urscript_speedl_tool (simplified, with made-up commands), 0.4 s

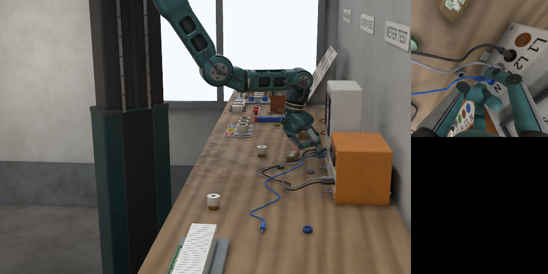R 337 493 1646, 49 87 -7, 86 -50 -12, 29, tips 0 29 106, 16 9 153, -18 10 152. Base. Camera 1398, 0 25 97, 100 2 0

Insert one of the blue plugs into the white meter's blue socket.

speedl(in_tool([0.001, -0.022, -0.007, 0.00, 0.00, 0.00]), a=5)
rq_move(204)
set_thumb([0.000, 0.000, 0.000])
set_index([0.000, 0.000, 0.000])
set_middle([0.000, 0.000, 0.000])
set_base([0.000, 0.000, 0.000])
